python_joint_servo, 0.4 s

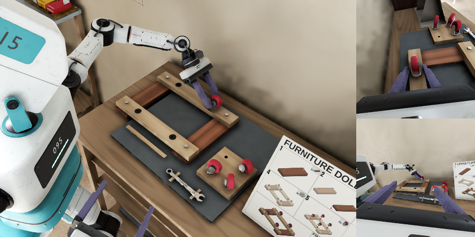R joints 11 57 -8 133 -55 47 -33, 353 -68 255, 15 99 -7, 94 -16 -29, 128. L joints 64 92 -75 81 -49 50 -61, 502 527 82, 60 -38 -71, -53 -85 0, 48. Torso joints 296. Base. Camera 585 -517 1076, -15 67 -73, 98 22 1
right.servo_j([0.191, 0.989, -0.143, 2.318, -0.962, 0.815, -0.573])
right.gripper.move(0.128)
left.servo_j([1.112, 1.599, -1.308, 1.419, -0.848, 0.871, -1.058])
left.gripper.move(0.048)
torso.move(0.296)
base.move(0.000, 0.000, 0.000)

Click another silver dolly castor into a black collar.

left.servo_j([1.124, 1.620, -1.285, 1.432, -0.862, 0.904, -1.036])
